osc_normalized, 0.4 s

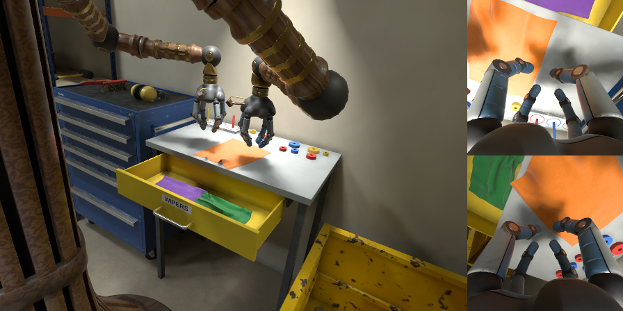R 662 1 953, 0 1 -100, 100 5 0, 32, tips 0 -25 179, 35 0 178, 0 27 179, -35 0 179. L 625 225 958, -1 -5 -100, -96 27 0, 34, tips 0 27 179, 45 0 179, 0 -27 179, -45 0 179. Base. Camera -140 -637 1342, 67 62 -41, 70 -71 8

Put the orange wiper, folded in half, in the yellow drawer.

[0.010, 0.017, -0.050, -0.001, 0.001, -0.014, 0.58, 0.000, -0.038, 0.000, 0.691, 0.000, -0.133, 0.001, 0.017, -0.001, -0.692, 0.000, -0.132, 0.000, 0.000, 0.000, 0.000, 0.000, 0.000, 0.65, 0.000, 0.000, 0.000, 0.000, 0.000, 0.000, 0.000, 0.000, 0.000, 0.000, 0.000, 0.000, 0.000, 0.000, 0.000]
